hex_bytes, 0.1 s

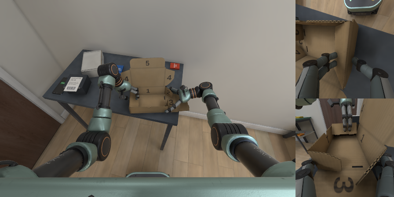R 103 635 433, -94 34 -5, -5 0 100, 126, tips 0 -78 143, 12 82 142, -12 76 145. L -92 619 439, 37 93 3, -93 37 -6, 33, tips 0 25 144, 12 -25 146, -12 -26 146. Base. Head 0 55. Camera 1445, 0 82 57, 100 0 0

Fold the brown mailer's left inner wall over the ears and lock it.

8027FB7FC8008008000248008008008008008008008008007FD829815800800800D8B8007EA7FB8007E9801800800800800800800800800
